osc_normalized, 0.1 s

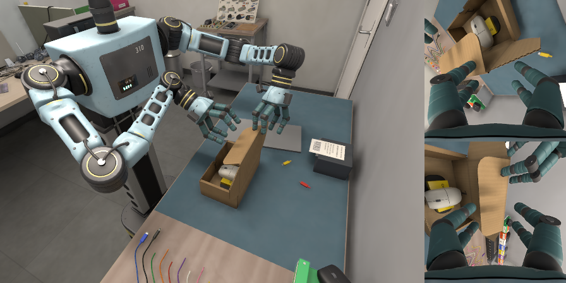R 451 27 1026, 84 11 -54, 53 10 84, 60, tips 19 -38 131, 19 38 131, -19 38 131, -19 -38 131. L 540 131 997, 0 -46 -89, 40 82 -42, 60, tips 19 38 131, 19 -38 131, -19 -37 131, -19 38 131. Base. Camera 727 -430 1467, -44 60 -67, 83 55 -6

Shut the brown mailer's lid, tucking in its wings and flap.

[0.046, -0.021, 0.024, -0.029, -0.003, 0.114, -0.08, 0.000, 0.000, 0.000, 0.000, 0.000, 0.000, 0.000, 0.000, 0.000, 0.000, 0.000, 0.000, 0.000, 0.000, 0.000, 0.000, 0.000, 0.000, 0.19, 0.000, 0.000, 0.000, 0.000, 0.000, 0.000, 0.000, 0.000, 0.000, 0.000, 0.000, 0.000, 0.000, 0.000, 0.000]
